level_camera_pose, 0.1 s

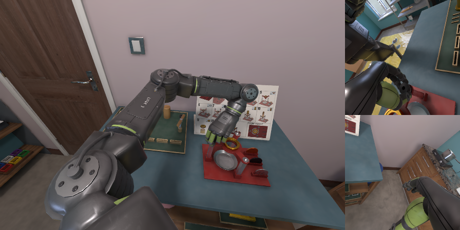R 495 323 -62, 0 100 0, 77 0 63, 96, tips 15 -12 123, 21 106 124, 4 106 125, -13 107 122, -28 104 102. L 172 425 369, 0 100 0, 77 0 63, 15, tips 19 -32 124, 25 -64 126, 5 -60 124, -10 -43 56, -22 -42 51. Base. Head 51 38. Camera 574, 0 62 79, 100 0 0
R624581235500600500577500563096t500500500i500500500m500500500r500500500l500500500 L543606342500600500577500563015t500500500i500500500m500500500r500500500l500500500 B500500500 E500500

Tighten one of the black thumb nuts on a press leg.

L543606342500600500588500548000t490468485i496520493m501509496r500501500
